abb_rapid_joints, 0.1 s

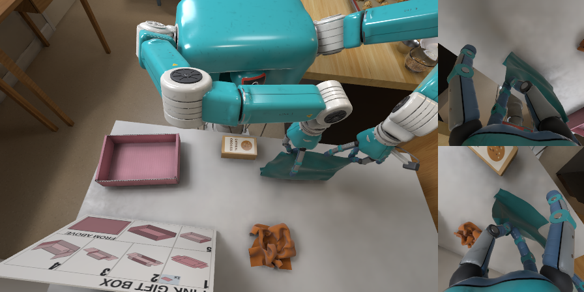R joints 115 14 -78 81 109 -86 15, 372 100 943, 0 0 -100, 26 96 0, 0, tips 0 -5 124, 75 0 121, 0 7 124, -75 0 122. L joints 132 72 -122 115 -61 68 36, 418 274 946, 0 1 -100, 97 -26 0, 0, tips 0 4 125, 75 0 122, 0 -7 128, -76 0 122. Torso joints 334. Base. Camera 619 -178 1488, -46 10 -88, 13 99 5
T_ROB_R: MoveAbsJ [114.6,13.6,-78.2,80.7,109.0,-85.6,15.1], vmax, fine, tool0;
T_ROB_R: g_MoveTo 0.0;
T_ROB_R: Set_thumb [0.0,-5.0,124.1];
T_ROB_R: Set_index [75.5,0.0,121.4];
T_ROB_R: Set_middle [0.0,7.0,123.7];
T_ROB_R: Set_ring [-75.5,0.0,122.0];
T_ROB_L: MoveAbsJ [131.5,72.2,-122.2,114.9,-60.7,68.2,35.9], vmax, fine, tool0;
T_ROB_L: g_MoveTo 0.0;
T_ROB_L: Set_thumb [0.0,3.6,125.1];
T_ROB_L: Set_index [74.8,0.0,122.0];
T_ROB_L: Set_middle [0.0,-6.9,128.0];
T_ROB_L: Set_ring [-75.7,0.0,122.1];
Set_torso [333.8];
Set_base [0.0,0.0,0.0];

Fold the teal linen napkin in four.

T_ROB_R: MoveAbsJ [113.5,13.6,-78.9,80.1,108.0,-85.1,14.0], vmax, fine, tool0;
T_ROB_R: Set_thumb [0.0,12.0,113.4];
T_ROB_R: Set_index [75.2,0.0,121.5];
T_ROB_R: Set_middle [0.0,-14.5,109.2];
T_ROB_R: Set_ring [-75.2,0.0,122.1];
T_ROB_L: MoveAbsJ [129.8,70.6,-122.0,113.4,-61.2,67.0,35.8], vmax, fine, tool0;
T_ROB_L: Set_thumb [0.0,-14.7,113.5];
T_ROB_L: Set_index [75.4,0.0,122.4];
T_ROB_L: Set_middle [0.0,23.0,110.1];
T_ROB_L: Set_ring [-76.4,0.0,121.6];
